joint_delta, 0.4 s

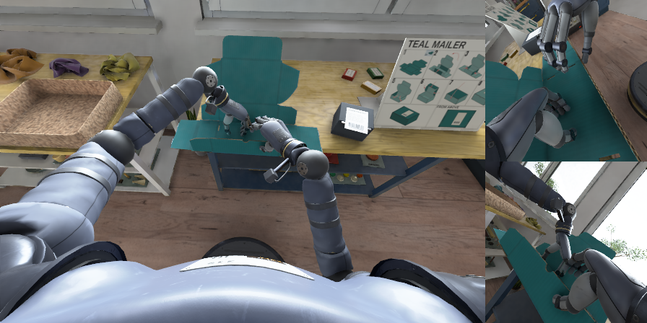R joints 0 4 -17 126 22 -54 -14, 493 -28 829, 49 34 -81, 67 45 59, 52, tips 16 11 124, 21 78 125, 4 78 125, -12 78 121, -28 80 109. L joints 60 22 -60 73 81 -77 -41, 564 55 770, -10 10 -99, -13 99 11, 36, tips 15 -21 124, 21 -73 126, 4 -72 125, -13 -73 121, -27 -76 109. Torso joints 592. Base. Head 3 59. Camera 114 4 1289, 52 3 -85, 5 -100 0

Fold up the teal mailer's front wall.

R557536471438480525562486t497514500i500500500m500499501r500500500l500500500 L496491489480494498495511t500500500i501493501m498485505r500500500l500500500 T499 B500500500
